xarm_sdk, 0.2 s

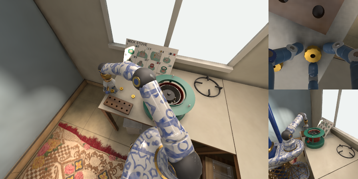R 413 496 818, 1 0 -100, 21 98 0, 39, tips 0 -28 146, 24 14 146, -24 14 147. Base. Camera 35 174 1514, 53 18 -83, 32 -95 -1
arm.set_servo_cartesian([412.8, 496.2, 817.5, -179.9, 0.6, 167.9])
arm.set_gripper_position(232)
arm.move_thumb(0.0, -27.6, 146.3)
arm.move_index(23.8, 13.8, 146.2)
arm.move_middle(-23.6, 13.6, 146.5)
base.move(0.0, 0.0, 0.0)

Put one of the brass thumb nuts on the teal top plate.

arm.set_servo_cartesian([412.8, 496.4, 816.0, -180.0, 0.7, 167.9])
arm.set_gripper_position(186)
arm.move_thumb(0.0, -23.6, 146.3)
arm.move_index(20.8, 11.8, 146.2)
arm.move_middle(-19.6, 11.6, 146.5)
base.move(0.1, -0.1, 0.0)
